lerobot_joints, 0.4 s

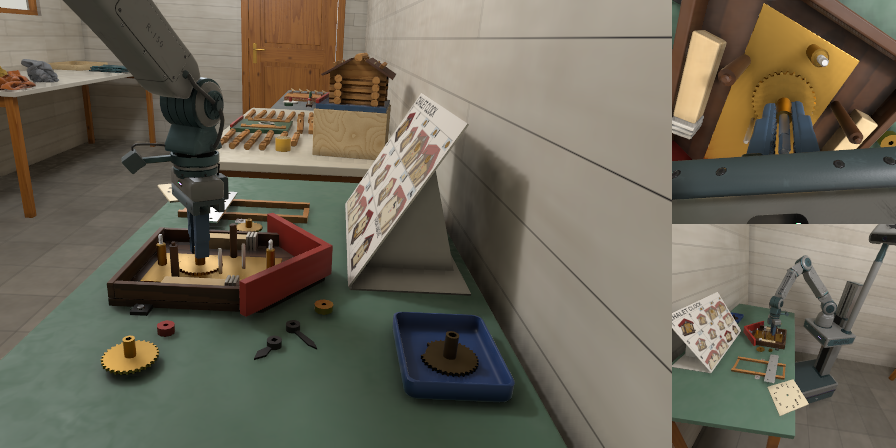R joints 26 42 44 108 -40 46 33, 542 66 868, 0 0 -100, -13 99 0, 14. Torso joints 497. Base. Camera 414 -680 1186, 41 84 -35, 91 -42 5
{"j1.pos": 25.6, "j2.pos": 41.9, "j3.pos": 44.3, "j4.pos": 108.4, "j5.pos": -39.9, "j6.pos": 46.3, "j7.pos": 33.1, "grip.pos": 13, "t1.pos": 496.6, "forward.pos": 0.0, "left.pos": 0.0, "turn_left.pos": 0.0}

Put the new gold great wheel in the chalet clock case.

{"j1.pos": 25.9, "j2.pos": 42.1, "j3.pos": 44.5, "j4.pos": 108.4, "j5.pos": -39.6, "j6.pos": 46.2, "j7.pos": 32.8, "grip.pos": 34, "t1.pos": 496.4, "forward.pos": 0.0, "left.pos": 0.0, "turn_left.pos": 0.0}
